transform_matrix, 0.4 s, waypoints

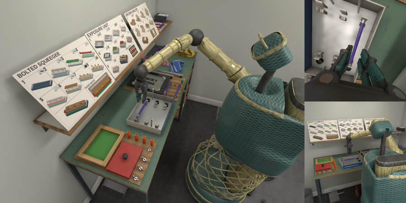R 726 177 143, 0 1 -100, 99 15 0, 26. Camera 242 929 937, 34 -65 -68, -88 -48 2
matrix: -0.149 0.989 0.001 0.726 0.989 0.149 0.006 0.177 0.006 0.002 -1.000 0.143; gripper: 0.026

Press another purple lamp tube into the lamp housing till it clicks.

matrix: -0.149 0.989 -0.001 0.701 0.989 0.149 0.005 0.104 0.005 0.000 -1.000 0.188; gripper: 0.030
